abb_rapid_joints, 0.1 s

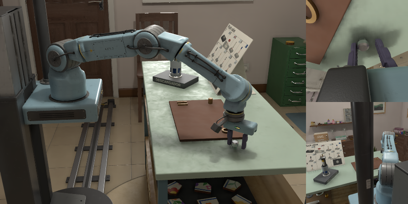R joints 32 71 5 49 -25 71 -98, 661 -350 23, 0 1 -100, 77 -64 -1, 40. Torso joints 539. Base. Camera 328 -1369 612, 6 92 -39, 100 -7 -1
MoveAbsJ [32.2,71.3,5.3,48.8,-24.9,71.0,-97.8], vmax, fine, tool0;
g_MoveTo 39.6;
Set_torso [538.6];
Set_base [0.0,0.0,0.0];

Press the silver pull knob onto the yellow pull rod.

MoveAbsJ [32.2,71.6,5.2,48.5,-24.9,71.0,-97.9], vmax, fine, tool0;
